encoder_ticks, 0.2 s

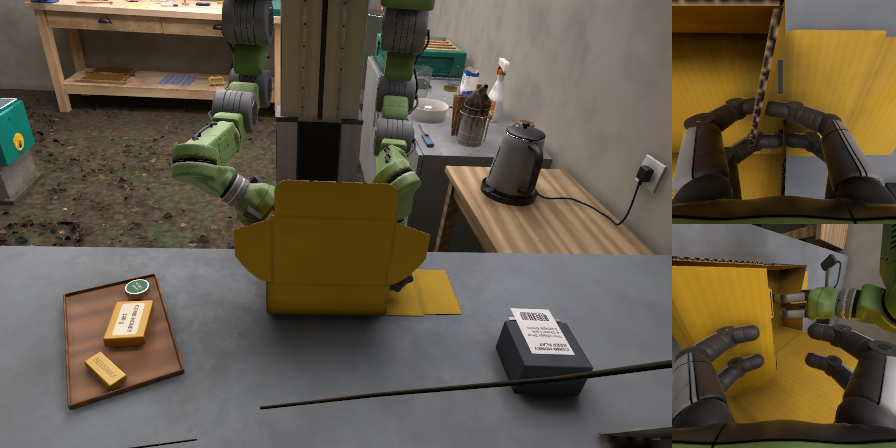R joints 7 0 75 23 97 -123 -44, 560 -58 143, 2 80 -59, 2 59 80, 47, tips 18 -32 131, 18 31 131, -18 31 130, -18 -31 131. L joints -9 3 53 46 41 -121 -41, 566 118 10, 8 -1 -100, 4 100 -1, 0, tips 17 -12 130, 18 -27 138, -18 -8 124, -18 9 125. Torso joints 718. Base. Camera 1347 -79 674, -84 9 -54, 7 100 6
2131,2053,2898,2305,3151,645,1545,47,18,-32,131,18,31,131,-18,31,130,-18,-31,131,1943,2084,2646,2576,2520,672,1576,0,17,-12,130,18,-27,138,-18,-8,124,-18,9,125,718,0,0,2048

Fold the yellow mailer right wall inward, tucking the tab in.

2128,2056,2891,2305,3149,653,1541,46,19,-31,131,18,31,131,-18,31,130,-18,-30,131,1938,2087,2624,2573,2498,696,1574,0,18,-24,117,18,-16,140,-18,0,120,-18,0,120,717,0,0,2048
